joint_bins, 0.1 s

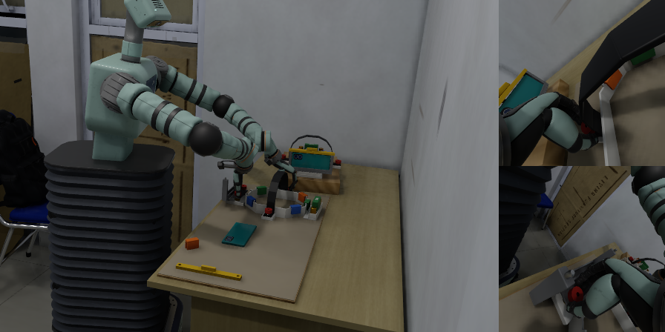R joints 71 46 -83 100 103 -45 -21, 422 -33 52, 0 0 -100, -5 100 0, 28, tips 11 18 105, 19 58 105, 3 59 106. L joints 70 26 -74 74 56 -86 112, 598 65 40, -1 0 -100, -97 -26 1, 27, tips 14 -19 104, 18 -60 106, 3 -58 105. Torso joints 238. Base. Camera 430 -1714 685, 2 95 -30, 100 0 6

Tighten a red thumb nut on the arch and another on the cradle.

128 128 128 128 128 128 128 85 128 128 128 127 129 128 128 128 128 128 128 128 128 128 128 128 87 128 128 128 128 128 128 128 128 128 128 128 128 128
